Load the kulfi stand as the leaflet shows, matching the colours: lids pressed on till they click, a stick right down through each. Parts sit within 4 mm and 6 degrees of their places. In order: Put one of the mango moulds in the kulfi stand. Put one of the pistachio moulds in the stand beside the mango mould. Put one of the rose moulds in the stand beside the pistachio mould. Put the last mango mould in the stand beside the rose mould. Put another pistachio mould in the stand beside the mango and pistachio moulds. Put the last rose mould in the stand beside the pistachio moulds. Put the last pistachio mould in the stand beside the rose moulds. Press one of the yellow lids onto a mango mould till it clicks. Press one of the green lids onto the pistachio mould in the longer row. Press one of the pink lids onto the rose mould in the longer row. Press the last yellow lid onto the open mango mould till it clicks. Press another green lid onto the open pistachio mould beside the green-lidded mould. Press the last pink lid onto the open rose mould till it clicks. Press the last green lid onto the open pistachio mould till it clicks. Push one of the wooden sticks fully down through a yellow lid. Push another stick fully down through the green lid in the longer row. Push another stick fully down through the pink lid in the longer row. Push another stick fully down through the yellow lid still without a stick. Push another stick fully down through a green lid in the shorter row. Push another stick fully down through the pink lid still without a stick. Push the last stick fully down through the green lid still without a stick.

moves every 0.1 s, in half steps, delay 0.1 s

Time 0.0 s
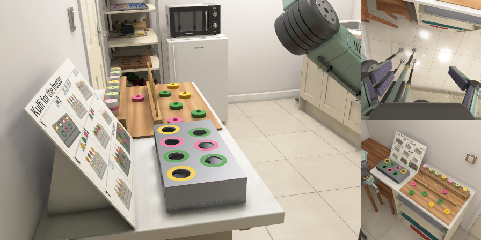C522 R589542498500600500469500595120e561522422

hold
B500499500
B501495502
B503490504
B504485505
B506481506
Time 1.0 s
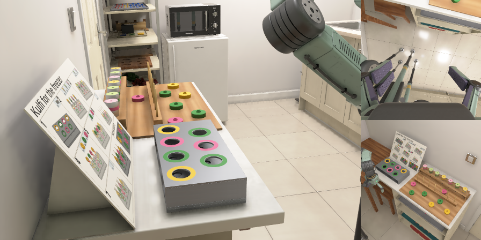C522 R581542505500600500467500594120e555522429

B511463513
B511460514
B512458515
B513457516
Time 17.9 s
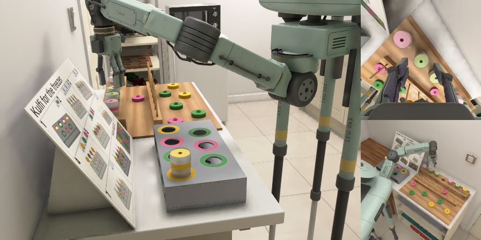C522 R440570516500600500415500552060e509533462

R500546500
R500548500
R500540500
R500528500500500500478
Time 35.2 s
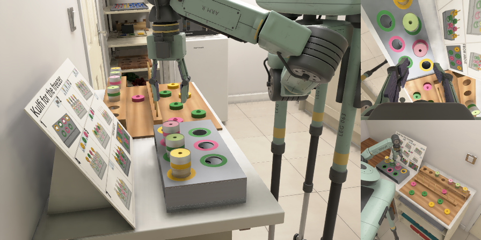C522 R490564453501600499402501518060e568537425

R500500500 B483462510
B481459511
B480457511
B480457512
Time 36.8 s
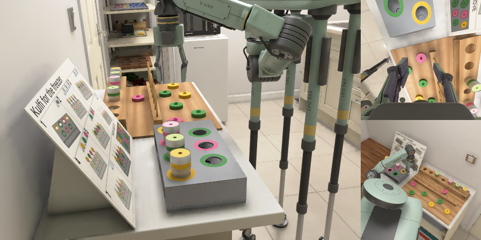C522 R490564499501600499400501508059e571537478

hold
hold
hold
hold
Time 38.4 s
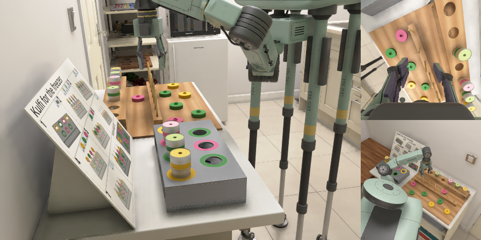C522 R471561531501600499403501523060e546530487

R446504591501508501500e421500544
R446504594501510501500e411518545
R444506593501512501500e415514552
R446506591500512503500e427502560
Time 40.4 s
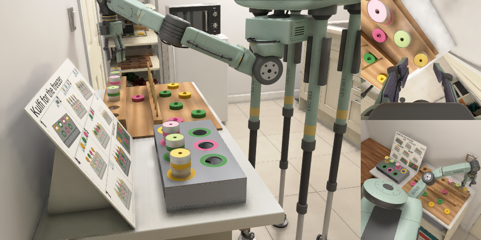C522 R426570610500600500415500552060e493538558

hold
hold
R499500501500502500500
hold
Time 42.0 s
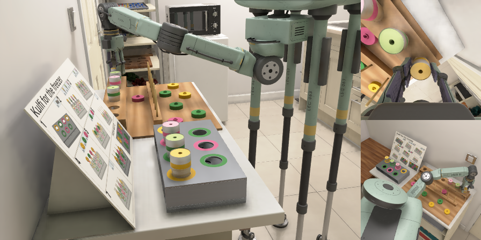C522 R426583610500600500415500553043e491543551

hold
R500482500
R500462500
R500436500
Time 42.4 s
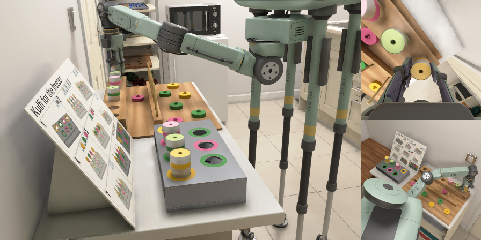C522 R425581610500600500415500552043e491543552

R500418500
R500404500
R503404494
R508414473
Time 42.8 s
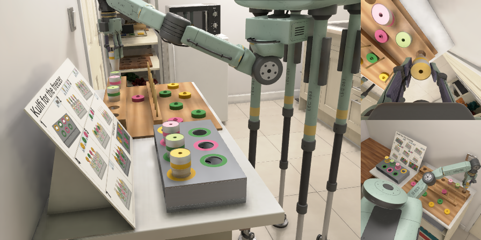C522 R426563610500600500415500553043e493536559

R512432448
R516452417
R522472403
R524486390
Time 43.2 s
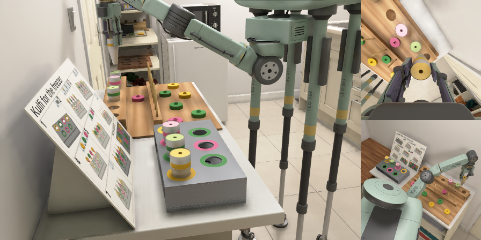C522 R428550597499600499415500552043e497530558

R524496390
R524502390
R525506392
R525508392
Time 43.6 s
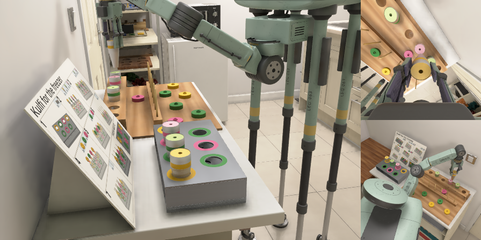C522 R433549574499600500415500553043e503528535

R526510393e544498418
R531510395
R535510397
R536510395
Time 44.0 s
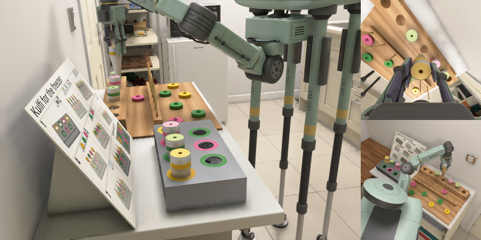C522 R440551551500600500415500553043e512528516

R536510398
R540510400
R545510398
R547510401
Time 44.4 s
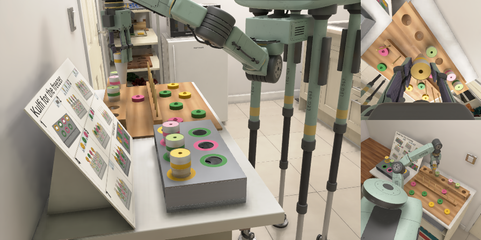C522 R448554529500600500415500553043e524530501

R550510401
R553508404
R557510406
R557510409
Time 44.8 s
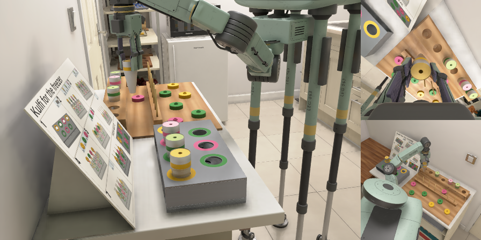C522 R459556508500600500415500553043e537533490

R560508409
R561510407
R560510409
R560512412e563510480
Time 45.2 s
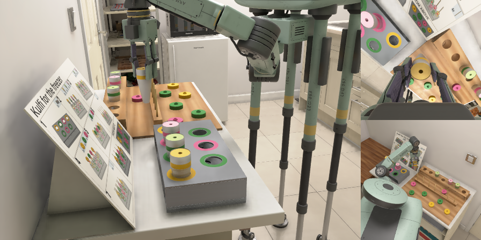C522 R472558488500600500415500553042e551537482

R558510416e567490492
R552510424500500500500e560488496
R542508436
R530510453
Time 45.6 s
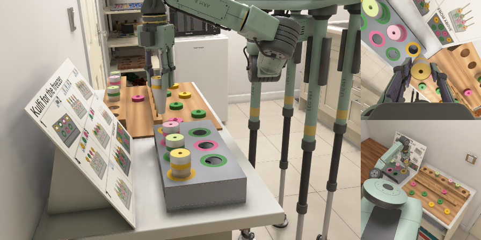C522 R483560471500600500415500553042e564537479

R521512470
R509518486
R502524496
R500522500
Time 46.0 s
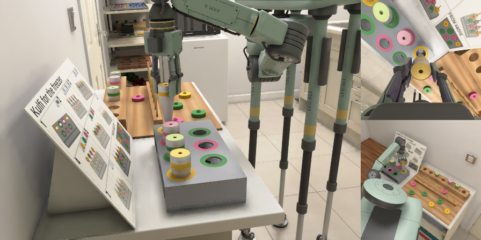C522 R487564465500600500415500553042e569539478

R500514500
hold
hold
hold
R500516500
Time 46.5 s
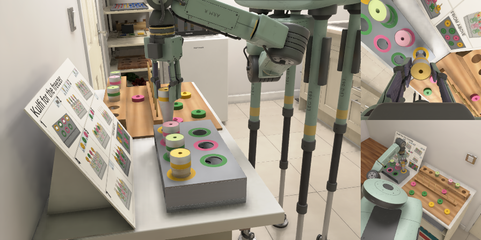C522 R487567465500600500415500553042e570541477

R500536500
R500554500
R500560500
R500554500
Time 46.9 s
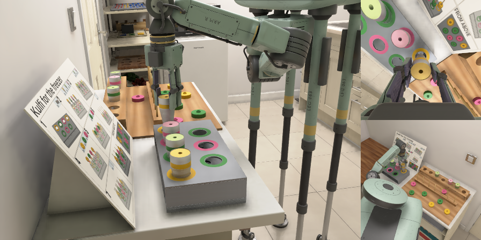C522 R487573465500600500415500553042e571544475

R500540500
R500526500e507504499
R500516500e507492502
Re506490503
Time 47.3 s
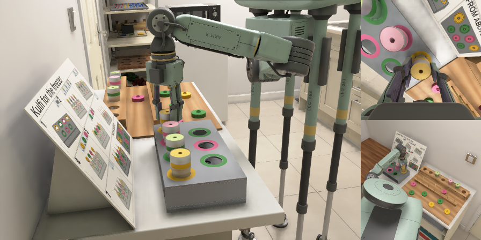C522 R487583465500600500415500553042e573548474

hold
hold
hold
R500500500500500500517
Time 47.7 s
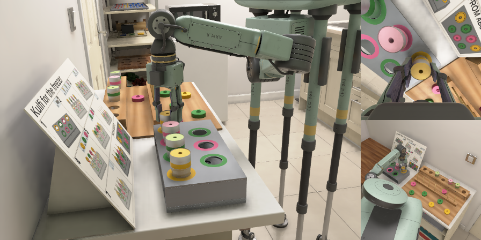C522 R487584465500600500415500553042e574547474

hold
hold
hold
hold
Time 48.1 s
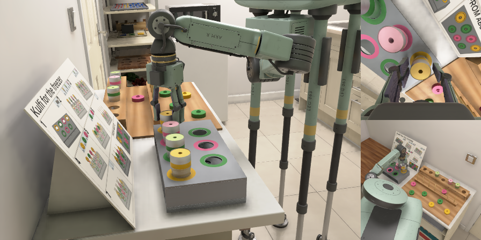C522 R487584465500600500415500553059e574547474

hold
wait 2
R500484500
R499466501
R498456504
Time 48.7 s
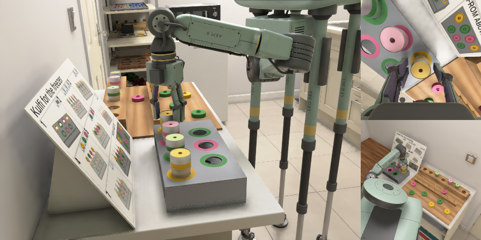C522 R487581465500600500415500553060e574546475

R494458508
R481462526
R464470547
R451476568
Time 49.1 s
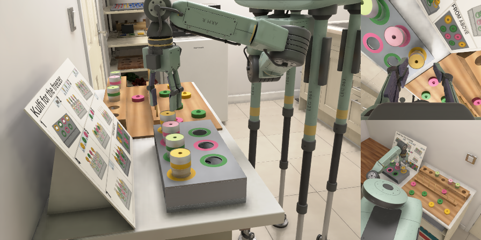C522 R484573469500600500415500552060e571542476

R443482580
R438486586
R438488586
R436490587
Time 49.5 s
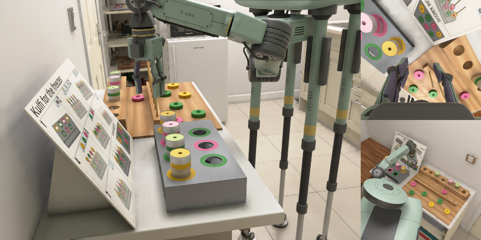C522 R472569486500600500415500552060e559538479

R438492586
R436492587
R436494587
R436494587
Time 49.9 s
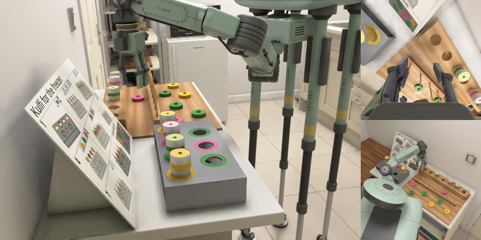C522 R458567504500600500415500552060e544535485

R436494590
R439496587
R442496579
R449498569
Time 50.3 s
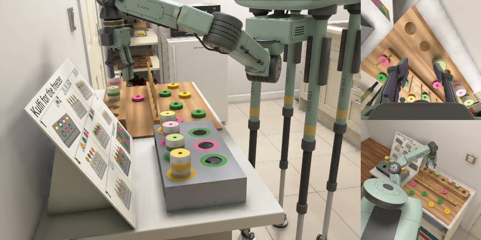C522 R445566523500600500415500552060e528533495

R461500555
R472504540
R481508523
R491516511e494500505
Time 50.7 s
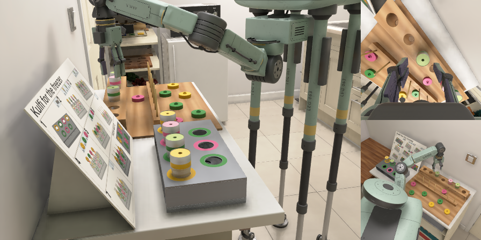C522 R437566534500600500415500553060e518533504

R497524503
R500520500
R500512500
R500506500
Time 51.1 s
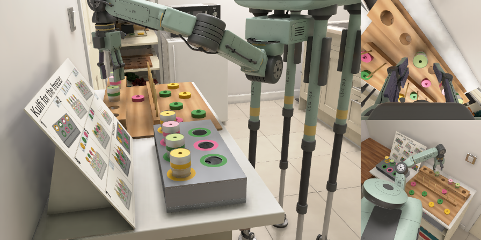C522 R436570535500600500415500552060e518534504

hold
hold
hold
R501514499
R504532499
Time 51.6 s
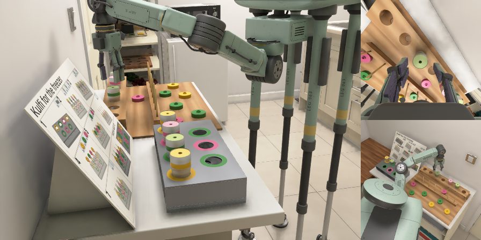C522 R436571535500600500415500553060e518535503

R501546499
R500548500
R500540500
R501528499500498500478
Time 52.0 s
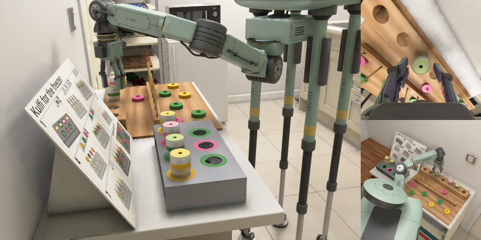C522 R437579535500600500415500553060e518538500

R500514500
R500506500
hold
hold
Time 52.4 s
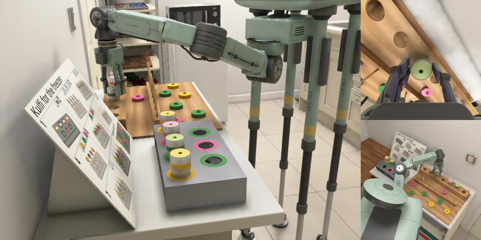C522 R437583534500600500414500552049e518540499

hold
hold
hold
R500482500
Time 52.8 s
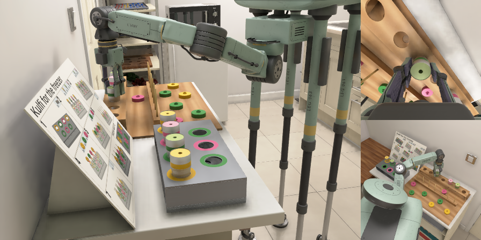C522 R437583534500600500414500552042e518540499

R500462500
R499438501
R500422500
R501416499
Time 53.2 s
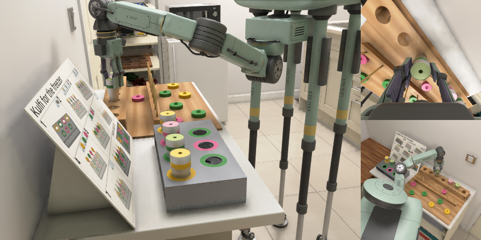C522 R437574534500600500415500552042e518537501

R504418496
R516432477499498499500
R531444454
R545458431500498500500
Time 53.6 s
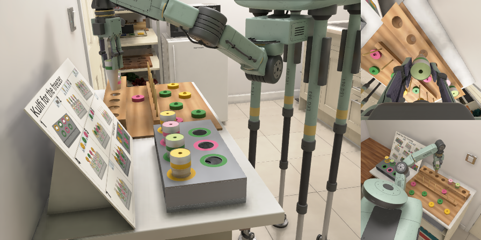C522 R439558531500600500414500551042e518530506

R554470420
R560480412501498499500
R561486410
R560492412500498500500e567496460
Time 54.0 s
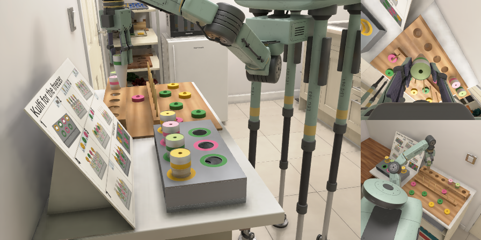C522 R451552514500600500414500550042e530528498

R560494412
R560496409499498499500
R561500407500498497500
R560500409
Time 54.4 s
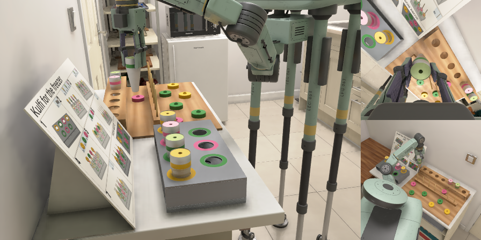C522 R464551494500600500413500549042e544528490

R560500412500498500500
R560500412
R560500412499498499500
R560500412499498499500
